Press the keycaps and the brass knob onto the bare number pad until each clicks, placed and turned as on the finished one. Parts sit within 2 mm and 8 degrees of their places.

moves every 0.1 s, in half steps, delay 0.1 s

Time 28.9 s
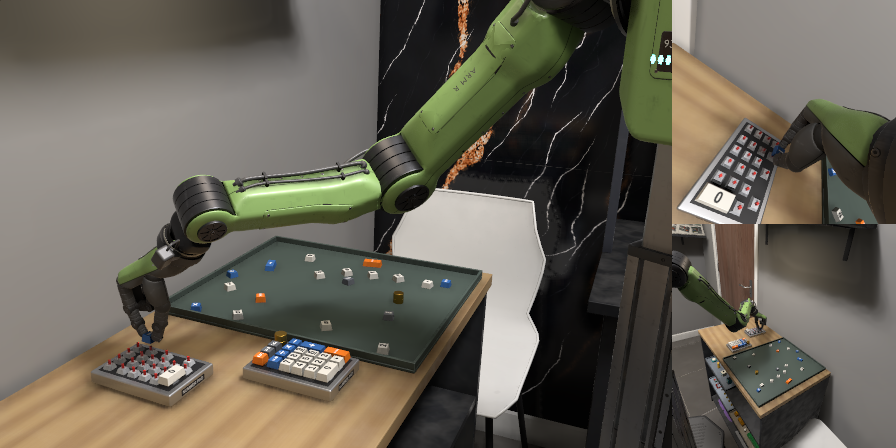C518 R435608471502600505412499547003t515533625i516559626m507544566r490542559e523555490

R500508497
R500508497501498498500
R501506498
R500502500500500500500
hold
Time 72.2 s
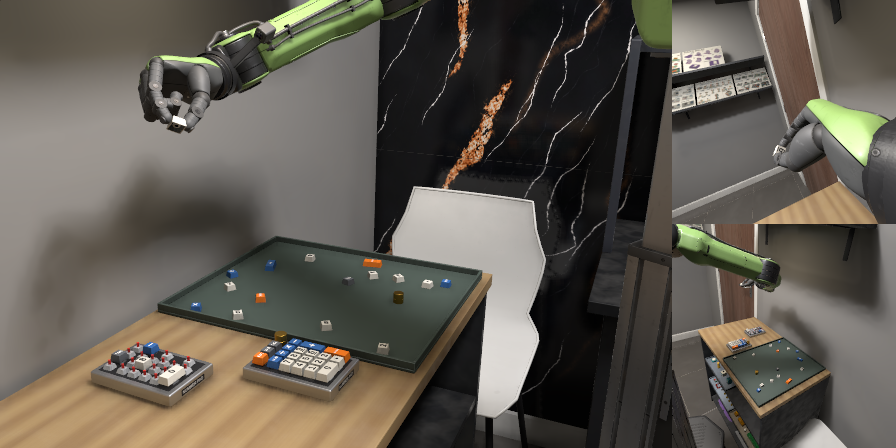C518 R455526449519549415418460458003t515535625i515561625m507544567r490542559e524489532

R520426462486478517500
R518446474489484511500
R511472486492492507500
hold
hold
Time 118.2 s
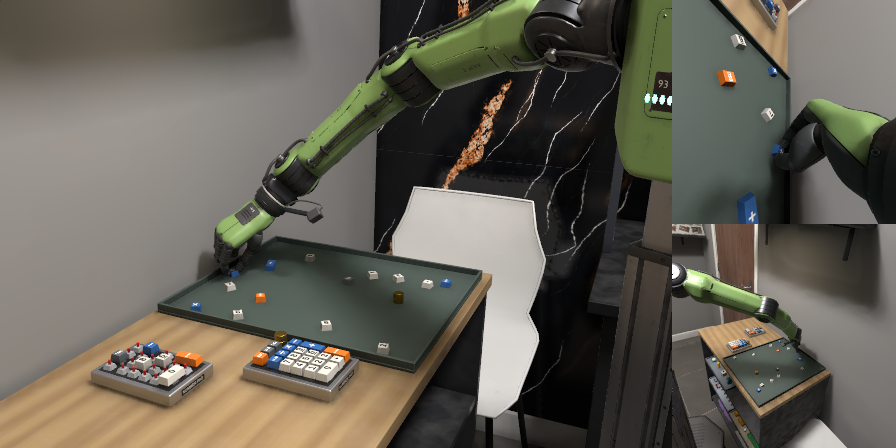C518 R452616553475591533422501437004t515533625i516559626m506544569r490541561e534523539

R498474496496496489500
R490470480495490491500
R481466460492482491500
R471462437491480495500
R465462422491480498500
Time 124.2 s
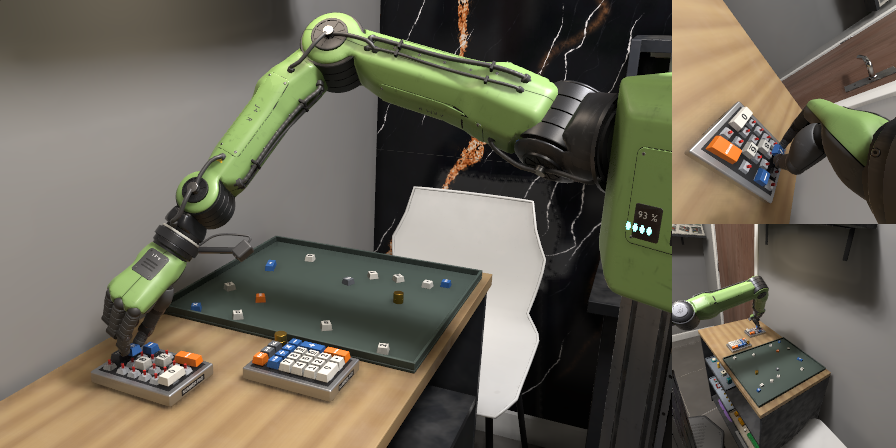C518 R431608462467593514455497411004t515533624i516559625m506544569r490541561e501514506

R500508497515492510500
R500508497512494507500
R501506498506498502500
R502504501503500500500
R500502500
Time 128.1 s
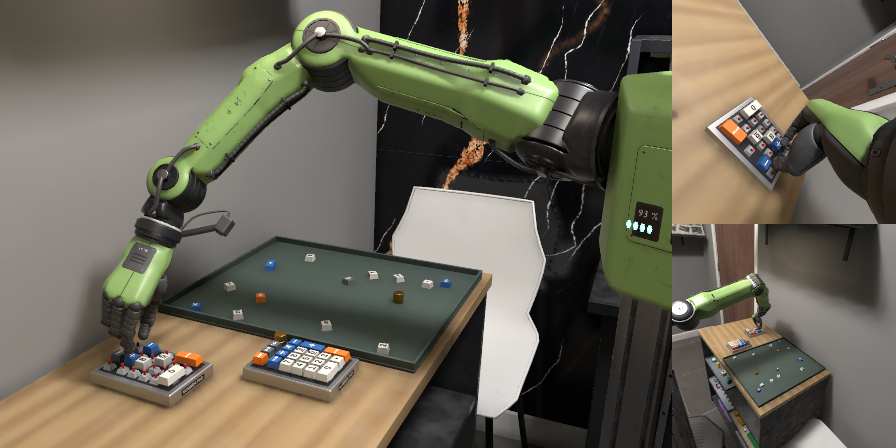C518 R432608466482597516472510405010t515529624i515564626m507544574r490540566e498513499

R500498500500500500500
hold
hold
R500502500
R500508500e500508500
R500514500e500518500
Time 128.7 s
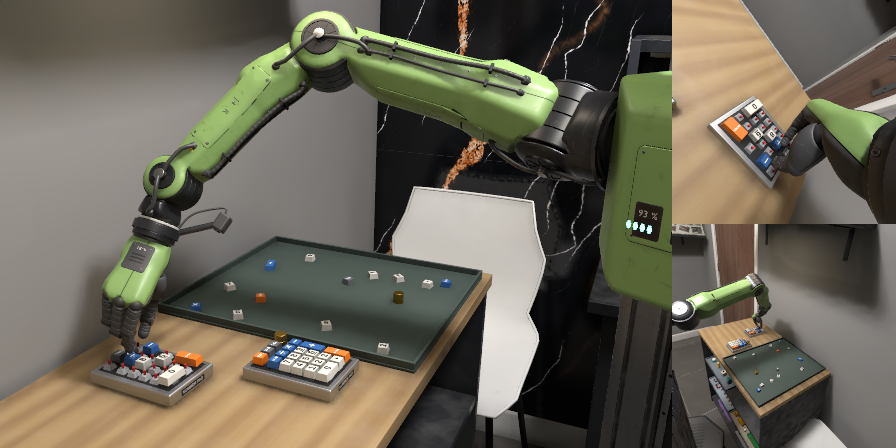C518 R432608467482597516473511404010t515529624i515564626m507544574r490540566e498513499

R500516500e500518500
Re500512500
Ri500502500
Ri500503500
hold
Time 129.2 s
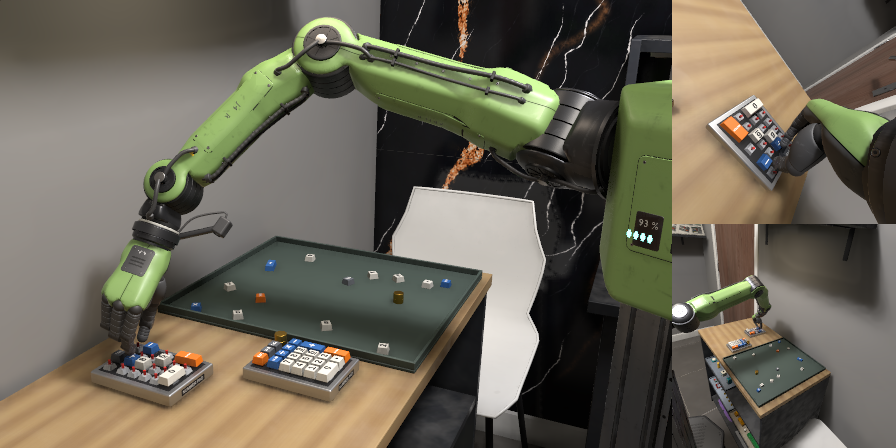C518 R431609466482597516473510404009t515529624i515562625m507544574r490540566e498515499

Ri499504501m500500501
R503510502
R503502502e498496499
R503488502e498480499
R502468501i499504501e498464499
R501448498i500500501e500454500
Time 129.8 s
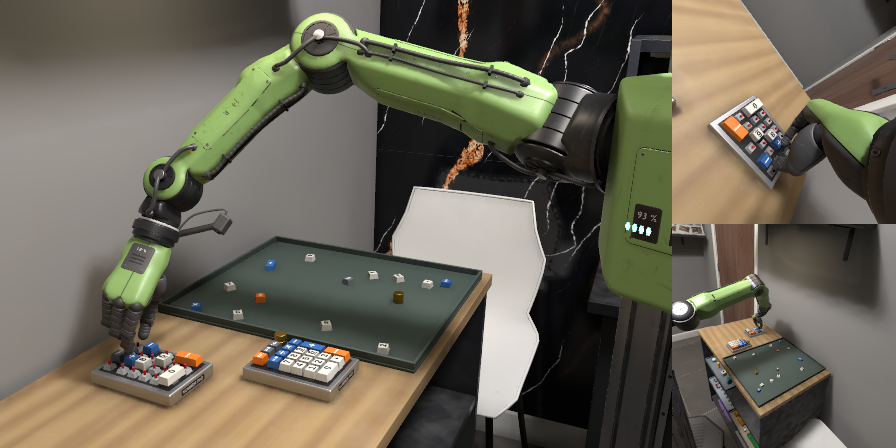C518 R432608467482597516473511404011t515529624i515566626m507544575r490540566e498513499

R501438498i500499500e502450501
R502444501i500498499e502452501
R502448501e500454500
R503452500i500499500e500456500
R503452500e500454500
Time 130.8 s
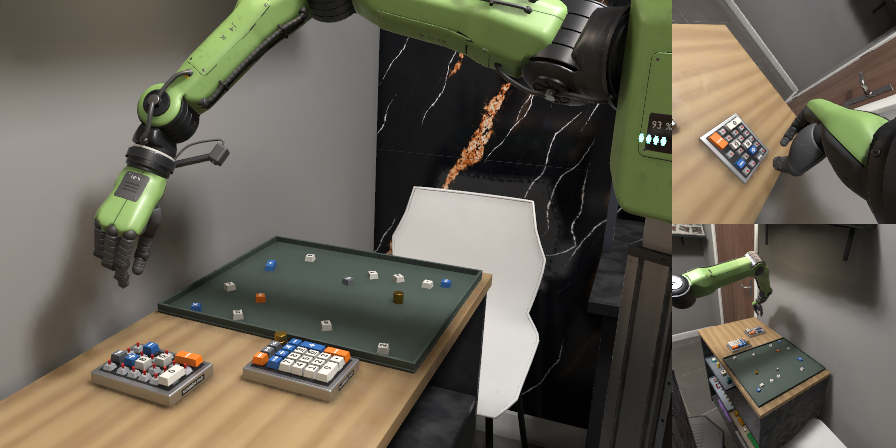C518 R432583466482597516473511404010t515529624i515564626m507544575r490540566e498489499

hold
hold
hold
R502508520497504498500t500499500i500501500
R504520547494512495500
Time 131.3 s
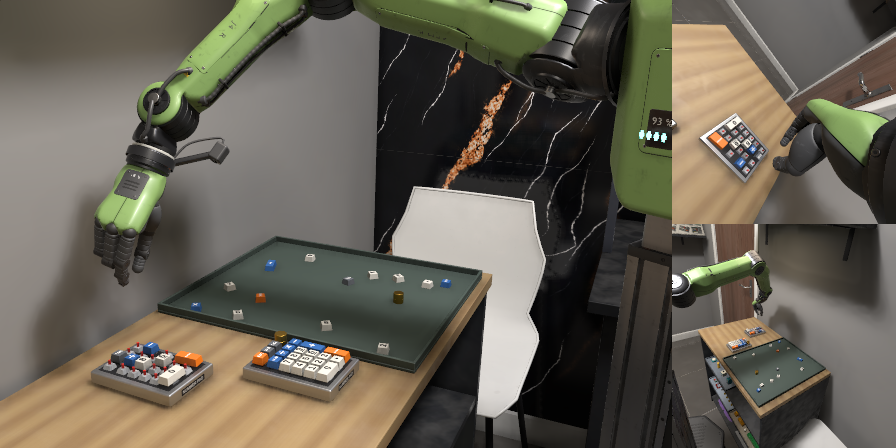C518 R432583467482597516473511404011t515529624i515565626m507544575r490540566e498488499

R508534575493518492500
R511540593492522491500t500499500i500501500
R515540601492522491500
R517538602491524493500
R521538600491526493500
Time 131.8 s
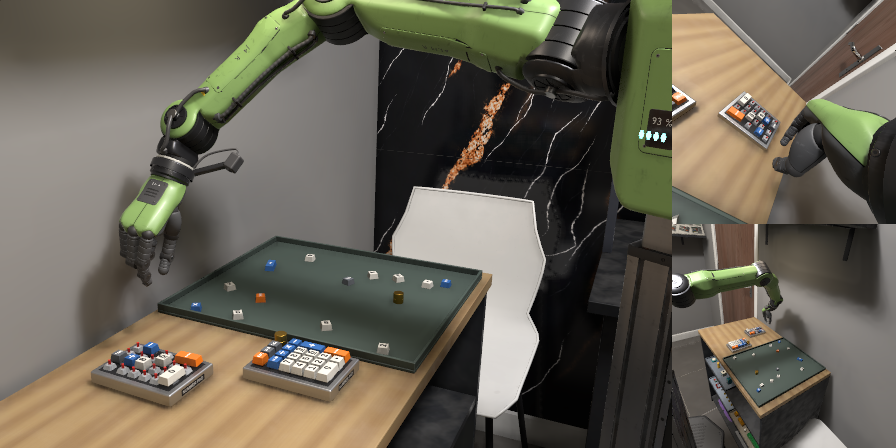C518 R435592489492599511457507410012t515528624i515566626m507544575r490540566e502497511

R525538598493526492500
R527536598493524492500
R529532599492524494500
R532530599494524495500
R536528600494524495500
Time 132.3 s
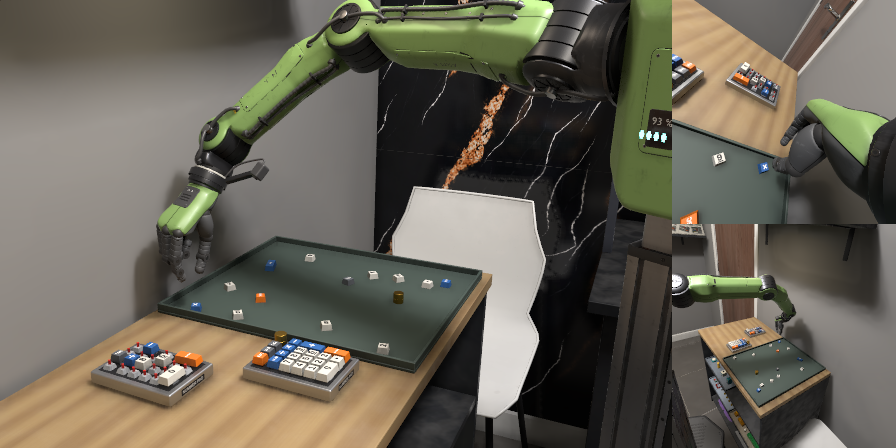C518 R442602515500600504438503422013t515528624i515566626m507544575r490540566e511508524

R539530596494528495500
R539532589495530496500
R534530567497526498500
R523526541498520499500
R511520519502512501500
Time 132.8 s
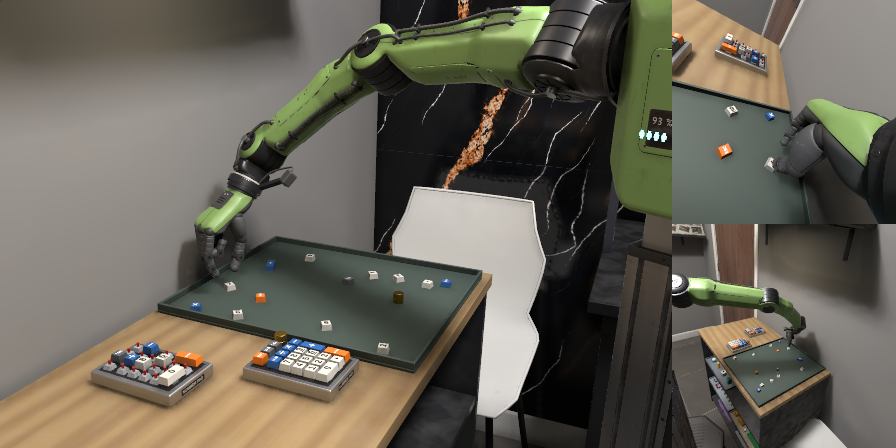C518 R452610537503600498421502439013t515528624i515566626m507544575r490540566e521518533

R503514505
R500508500502502501500
hold
hold
R501498498
R501500498502500501500
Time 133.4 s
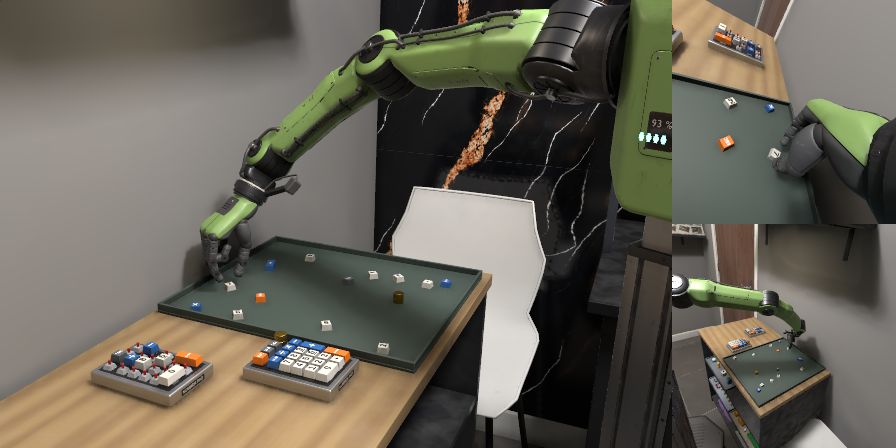C518 R453613538502600499418501442013t515528624i515566626m507544575r490540566e523520535

R501504498503498502500
R501510498505498504500
R501514498503500505500
R501516498503502505500
R501514498502504504500
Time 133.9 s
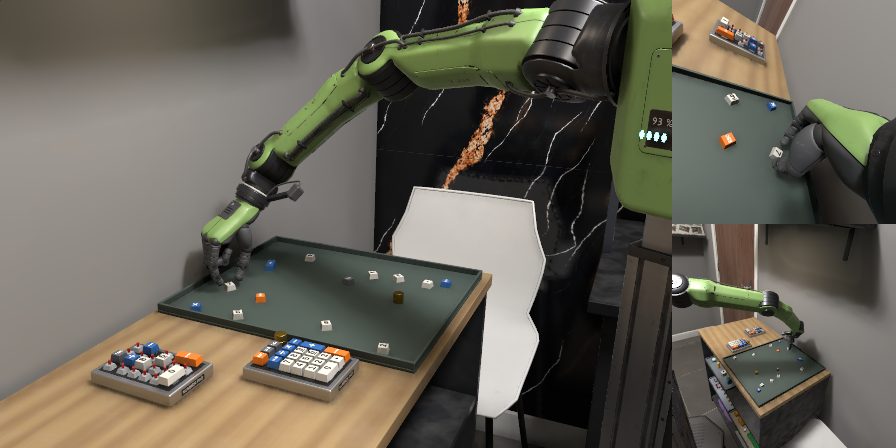C518 R453615538499600502418500442013t515528624i515566626m507544575r490540566e524520535

R501510498503502502500
R500504500
hold
hold
Rt500505500i500494500
hold
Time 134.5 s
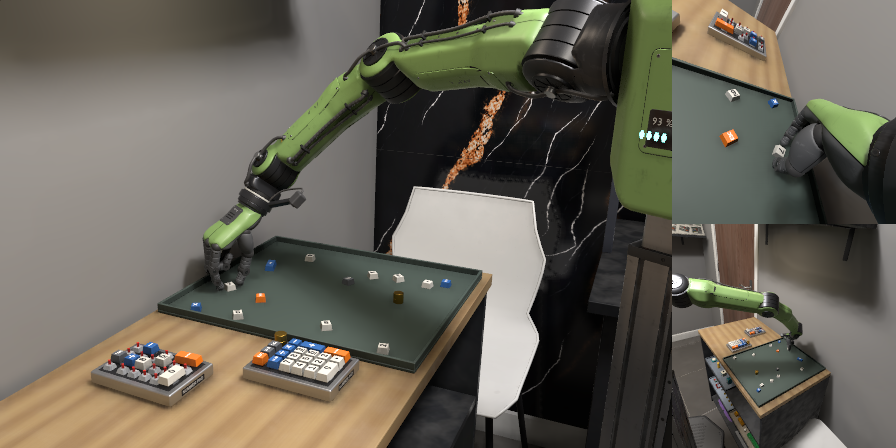C518 R453617538498600504418500443013t515528624i515566626m507544575r490540566e525521536

Rt500505500i500494500
Rt500504500i501493500
Rt500504500i501493500
Rt501503499i501495498m500500499
Rt501505498i501494497m500500497r500500497
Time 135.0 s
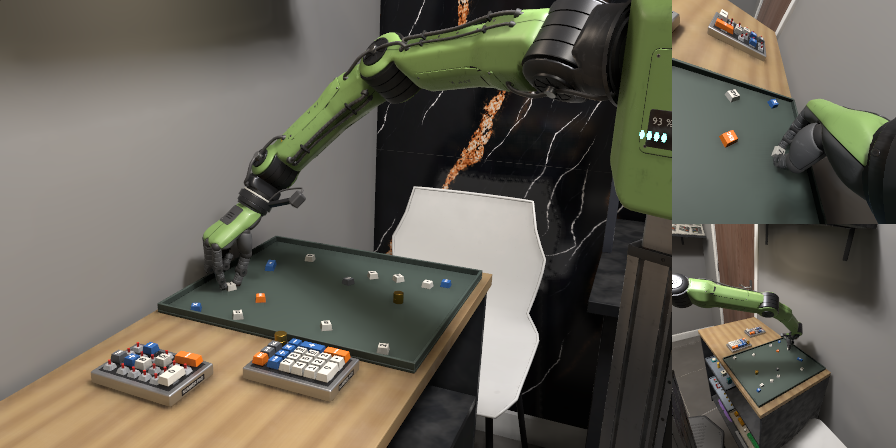C518 R453616538497600504418500443004t515532625i516559627m507544575r490540566e525521536

Rt501506498
Rt500510498i501492498m500500497r500500497
Rm500500497r500500497
Rt500508498m500500497
hold
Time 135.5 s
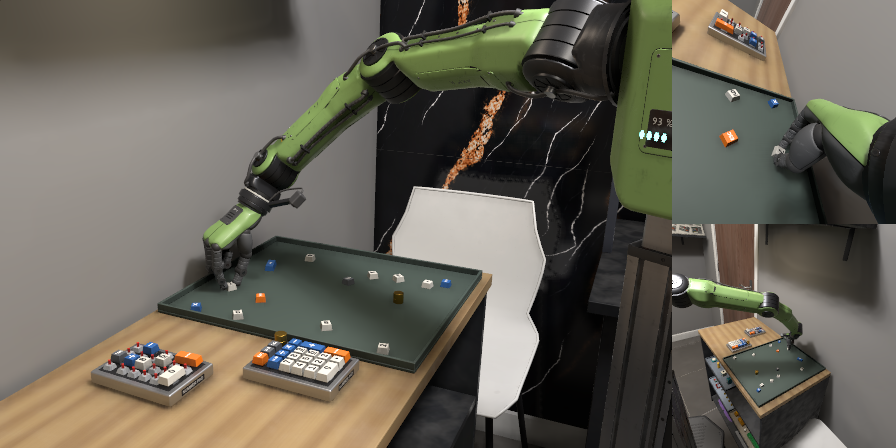C518 R453617538498600504418500443003t515533625i516558626m507544570r490540562e525521536

Rt501508498m500500497r500501498
hold
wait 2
R500492500497498498500
R498484499495498496500
R497480500495496493500
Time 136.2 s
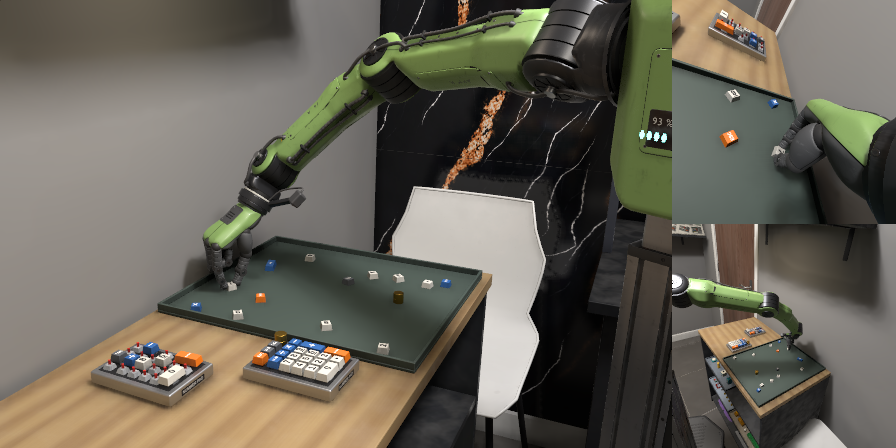C518 R453616538498600503418500443004t515533625i516558626m507544567r490541559e524521536

R497476498495494493500
R489468479494490495500
R479460453494484495500
R469454430494480495500
R464454413495478496500
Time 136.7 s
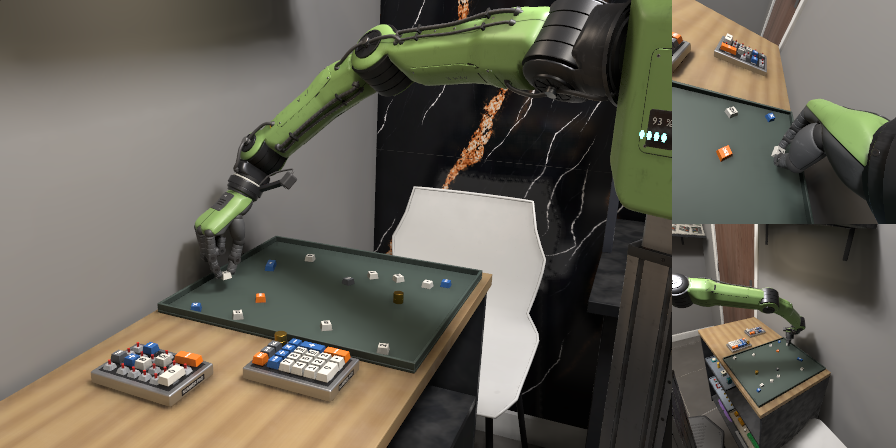C518 R451609533503600498423501436004t515533625i516558626m507544567r490541559e520517533

R463458405497480500500
R463464402498484503500
R465464402499488504500
R468462401500488503500
R473456402500486503500
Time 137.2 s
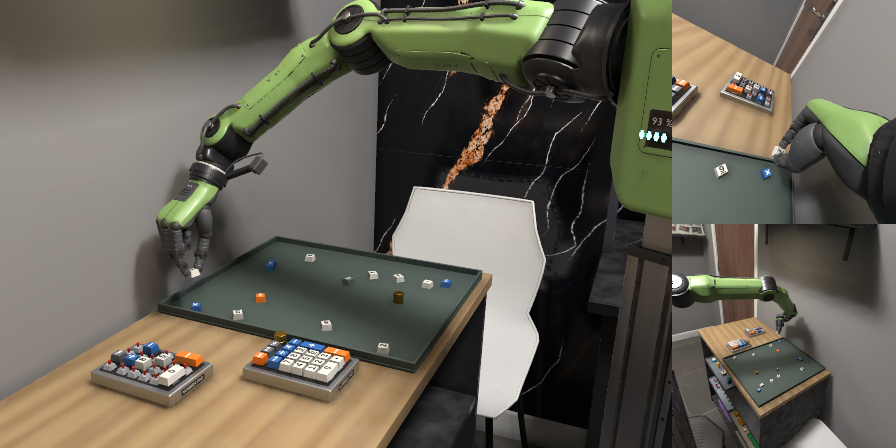C518 R441598509503600496434499425004t515533625i516558626m507544567r490541559e511508525

R477452403500486503500
R480450403500486503500
R483448402501486506500
R487448403501486506500
R490448403502488507500
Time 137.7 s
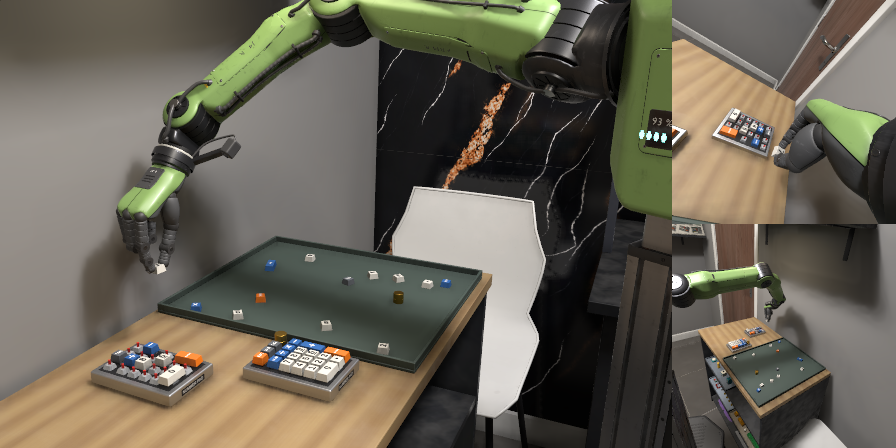C518 R435586483501600498445499417004t515533625i516558626m507544567r490541559e504496514

R491446404502488507500
R498446409502488507500
R500454426502490504500
R501464447502494504500
R501480473
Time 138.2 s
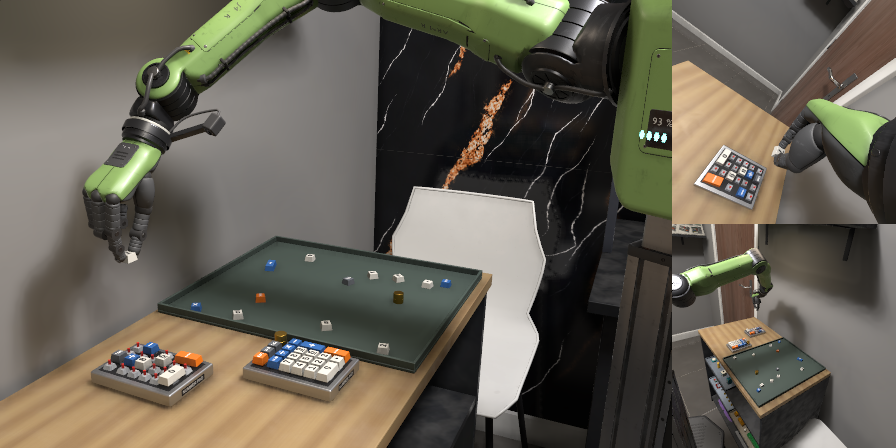C518 R433572459496600501454499411004t515533625i516558626m507544567r490541559e500484502

hold
Rt502508498
R502500501
hold
R501506498e500508500
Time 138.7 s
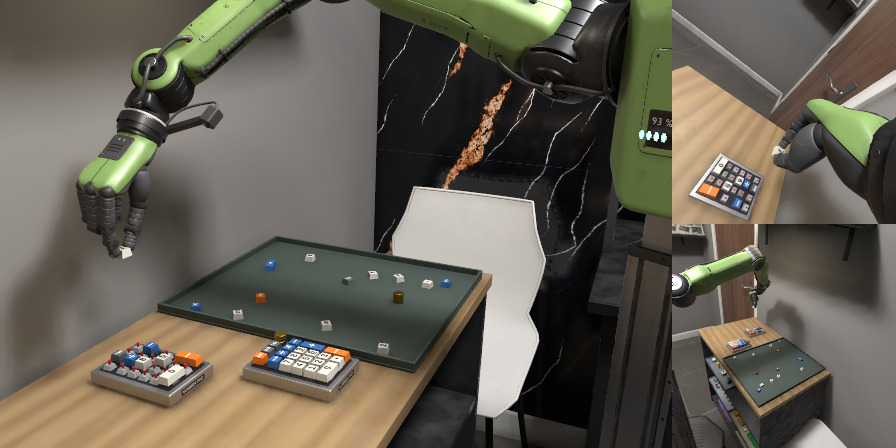C518 R433570456495600501455498411004t515533625i516558626m507544567r490541559e500482500

R500518500e500520500
R500532500e500534500
R500544500e500542500
R500552500e498546499
R500554500e498548499
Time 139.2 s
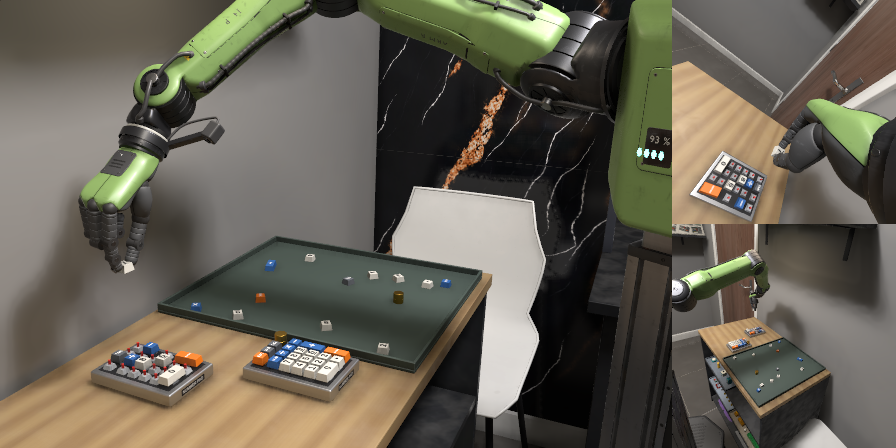C518 R433576456495600501455498411004t515533625i516558626m507544567r490541559e500488500

R500552500e498546499
R498550499e500546500
R498546499e500544500
R498546499498498499500e500544500
R498546499e500544500
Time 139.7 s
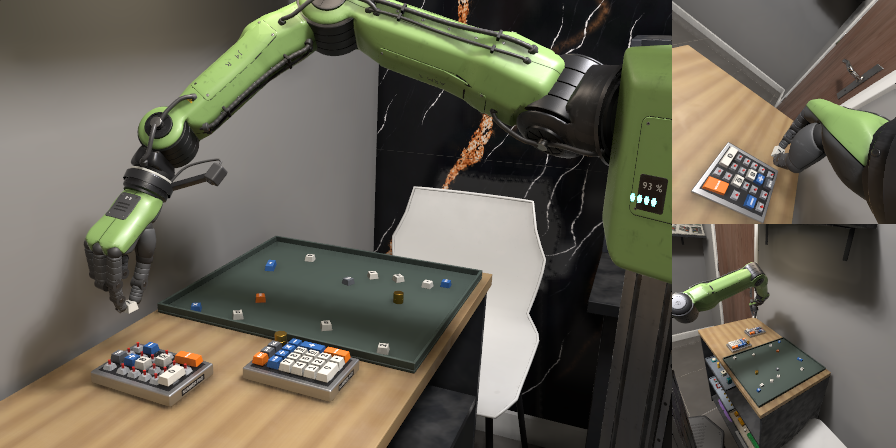C518 R433590456494600501454499411004t515533625i516558626m507544567r490541559e500501500

R498548499e500546500
R498546499e500544500
R498546499e500544500
R498544499e500544500
R498540499e502544501
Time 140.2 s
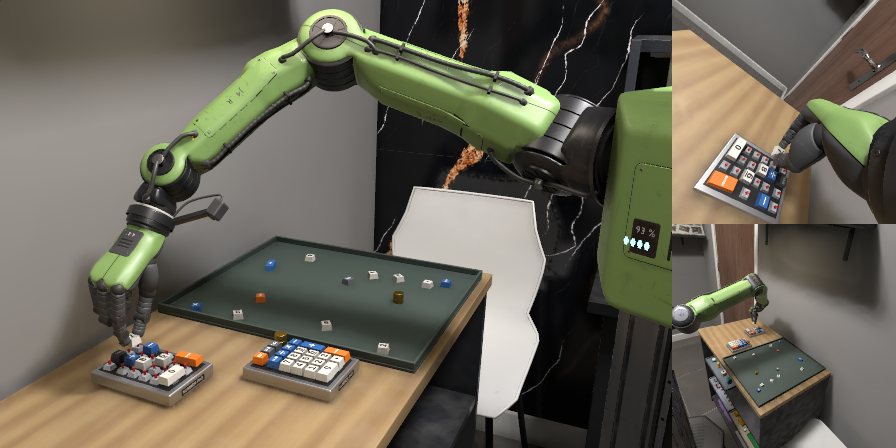C518 R433602456495600501455499411004t515533625i516558626m507544567r490541559e500514500

R498528499e502536501
R498514499e502520501
hold
hold
hold
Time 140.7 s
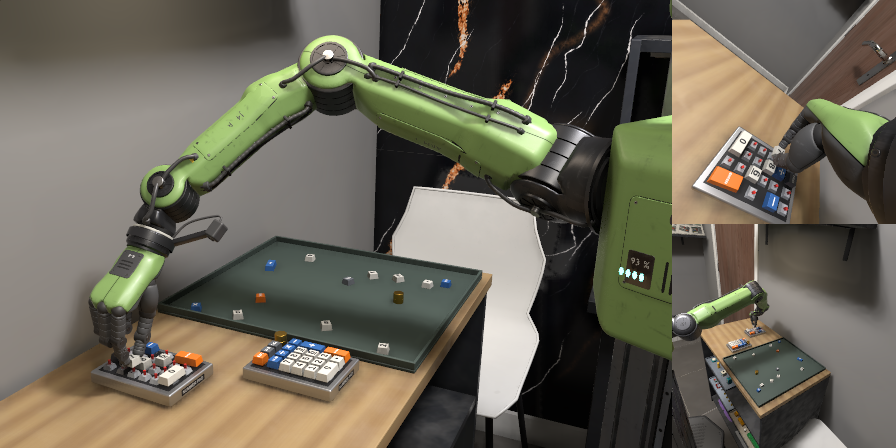C518 R433608456495600501455498411004t515533625i516558626m507544567r490541559e500521500

hold
R502504501502498501500
R503506502503496502500
R504508501
R503506500
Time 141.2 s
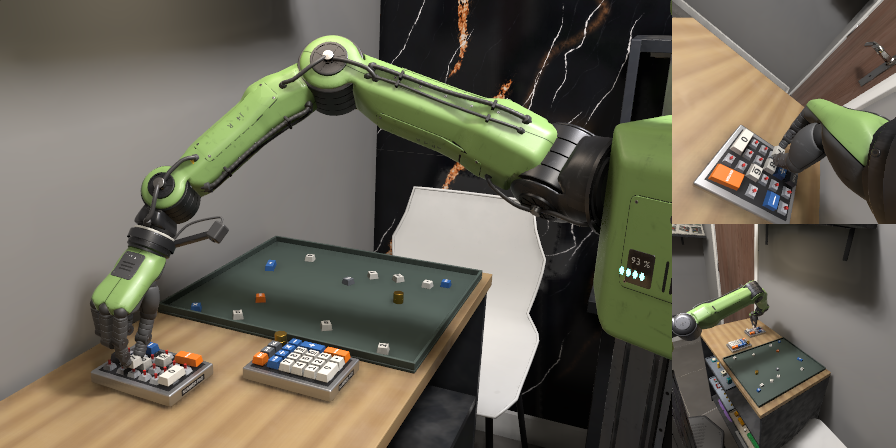C518 R433609456494600502457499410004t515533625i516558626m507544567r490541559e500521500

R500504500
hold
hold
R498500499502500501500
hold
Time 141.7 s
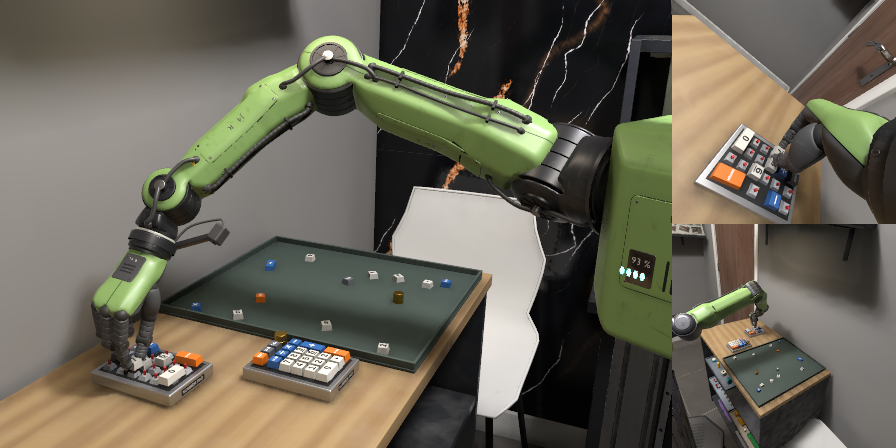C518 R433610456494600502457499410004t516533625i516558626m507544567r490541559e500521500

hold
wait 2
Rt500504499i501496499
Rt500499500i500499500
Rt500498500i500501500
Rt500497500i499503500
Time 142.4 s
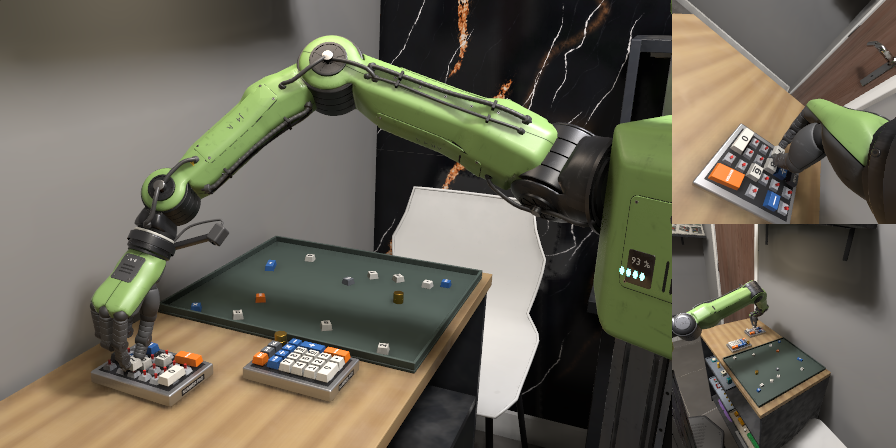C518 R433610456493600503457499410005t516532625i516559627m507544567r490541559e500521499

Rt500496500i499504500
Rt500495500i499507499m500500502r500500502
Rt500495500i500504499m500499503r500499504
Rm500499504r500499505
Rt499497500m500499504r500499504
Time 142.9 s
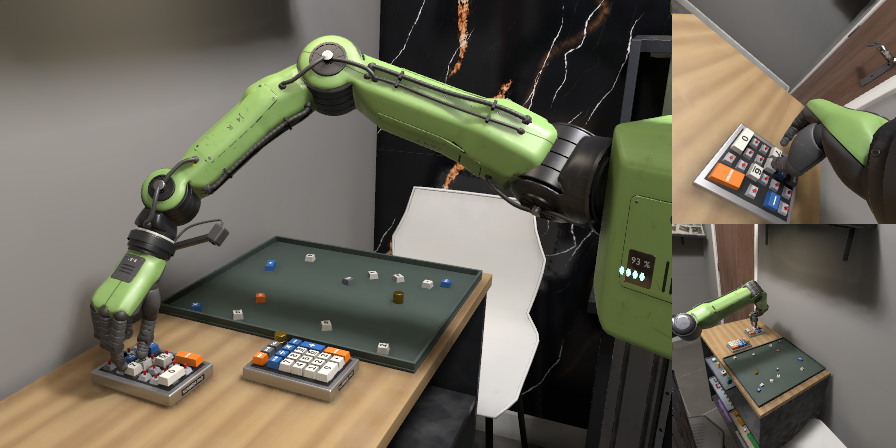C518 R433610456493600503457499410012t516527625i515565625m507544569r490541562e500521499

Rr500500503
Rm499500502
Ri500499500m499500502
R500498500500498500500t499500500
R500494500t500501500m500501501
R500492500t500503500m500501501
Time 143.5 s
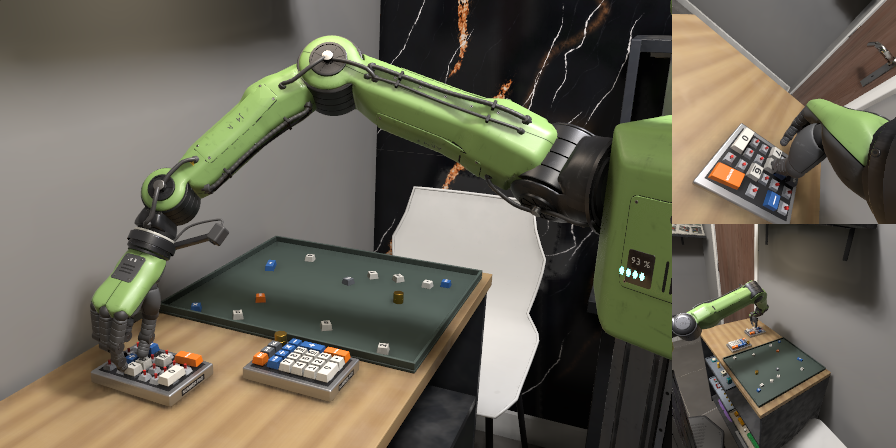C518 R433610456493600503457499410014t515525624i515565625m506543574r490540566e500521499

hold
Rt500503500
R500502500498500499500
Rt500501500
hold
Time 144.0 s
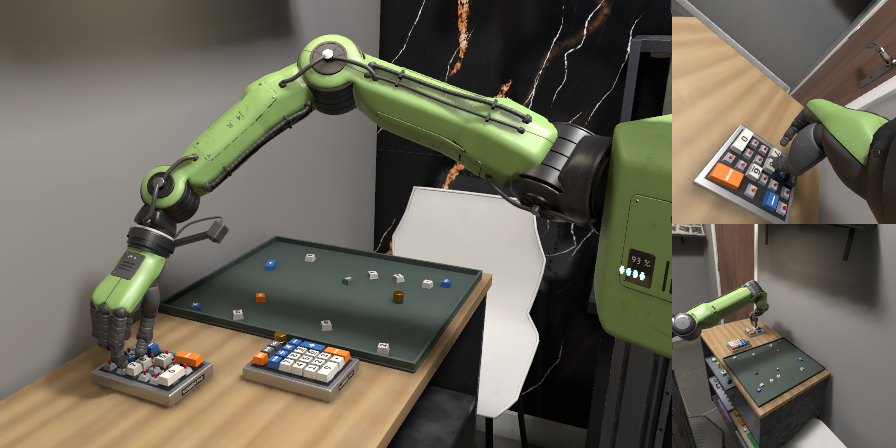C518 R433609456494600502458499409010t515529624i515565625m506544574r490540566e500521499

hold
R501498498
R502498501
R501498508503498492500
R500496516508496483500
R502496517510494480500
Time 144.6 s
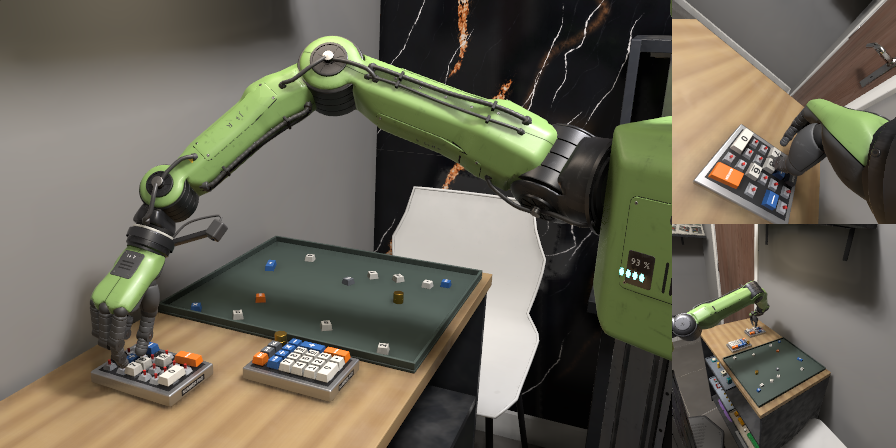C518 R433609457496600502458500409010t515529625i515565625m506544574r490540566e500521499

R505498517511492483500
R504500511507494491500
hold
hold
hold
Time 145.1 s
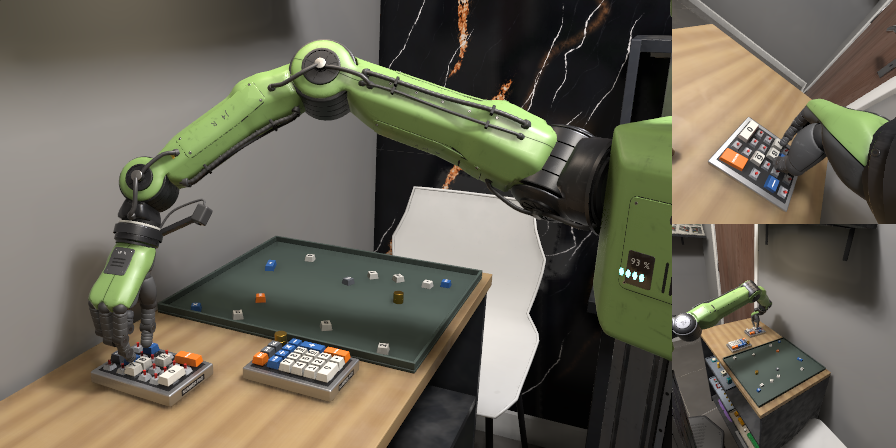C518 R434608460507599509463511408010t515529625i515565625m506544574r490540566e497522494

R500502500
R500512500e498510499
R500518500e498518499
R500516500e500516500
hold
R502512501i499502501
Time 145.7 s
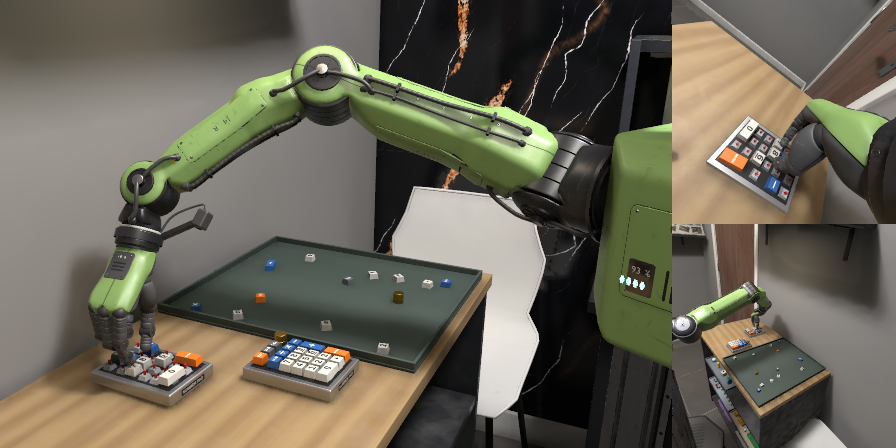C518 R433610460506599509463510408009t515529625i516562625m506544574r490540566e497524493

Ri499503501
Ri499504501
hold
R502508504i499505501
R500500503e498494499
R502488501i499505501e498480499
R502470501e500464497
R503454500i500499500e498456499
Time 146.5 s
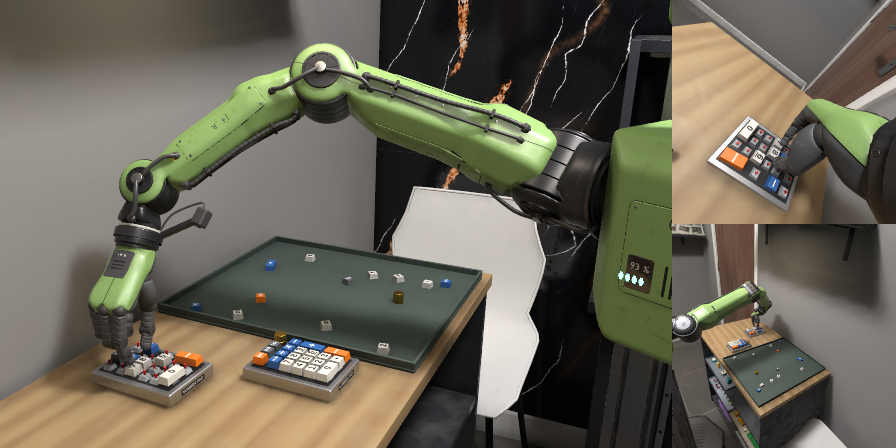C518 R434609460507599509463511408011t515529624i515566626m506544575r490540566e497522494

R501444498e501452498
R501440498e501450498
R500446500i500499500e500452500
R502450501e500454500
R502454501e500456500
